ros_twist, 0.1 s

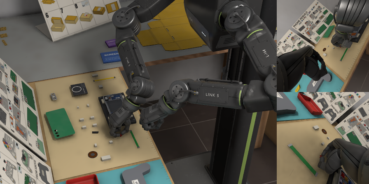R 464 138 0, 0 0 -100, 98 19 0, 0, tips 14 31 90, 16 46 91, 5 36 61, -8 34 54, -18 33 49. L 395 270 128, 0 0 -100, -92 39 0, 0, tips 14 -34 90, 16 -42 91, 6 -38 53, -8 -36 47, -18 -35 43. Base. Camera 749 1248 1084, -24 -75 -61, -95 31 0

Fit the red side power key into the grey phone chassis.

right_twist: {linear: {x: 0.000, y: 0.001, z: 0.039}, angular: {x: 0.00, y: 0.00, z: 0.00}}
right_gripper: {position: 0.000}
right_thumb: {thumb_x: 0.000, thumb_y: 0.000, thumb_z: 0.000}
right_index: {index_x: 0.000, index_y: 0.000, index_z: 0.000}
right_middle: {middle_x: 0.000, middle_y: 0.000, middle_z: 0.000}
right_ring: {ring_x: 0.000, ring_y: 0.000, ring_z: 0.000}
right_little: {little_x: 0.000, little_y: 0.000, little_z: 0.000}
left_twist: {linear: {x: 0.000, y: 0.000, z: 0.000}, angular: {x: 0.00, y: 0.00, z: 0.00}}
left_gripper: {position: 0.000}
left_thumb: {thumb_x: 0.000, thumb_y: 0.000, thumb_z: 0.000}
left_index: {index_x: 0.000, index_y: 0.000, index_z: 0.000}
left_middle: {middle_x: 0.000, middle_y: 0.000, middle_z: 0.000}
left_ring: {ring_x: 0.000, ring_y: 0.000, ring_z: 0.000}
left_little: {little_x: 0.000, little_y: 0.000, little_z: 0.000}
cmd_vel: {linear: {x: 0.000, y: 0.000}, angular: {z: 0.00}}
